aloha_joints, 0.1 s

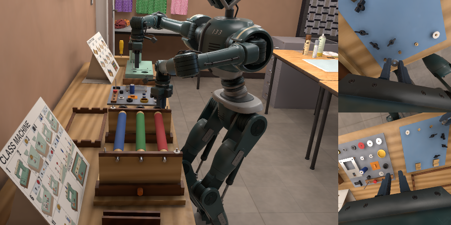R joints 103 75 -96 127 -84 93 -109, 350 -298 232, 0 1 -100, 33 94 1, 21. L joints 84 8 -107 107 -101 75 40, 321 -37 76, 0 0 -100, -87 -49 0, 19. Torso joints 387. Base. Camera 921 1309 651, -40 -84 -37, -91 41 5
[1.471, 0.134, -1.863, 1.859, -1.758, 1.305, 0.704, 0.17, 1.790, 1.302, -1.676, 2.208, -1.459, 1.615, -1.896, 0.19, 0.387, 0.000, 0.000, 0.000]

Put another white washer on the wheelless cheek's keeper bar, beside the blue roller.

[1.546, 0.256, -1.803, 1.955, -1.680, 1.358, 0.758, 0.12, 1.790, 1.302, -1.676, 2.208, -1.459, 1.616, -1.896, 0.19, 0.387, 0.000, 0.000, 0.000]
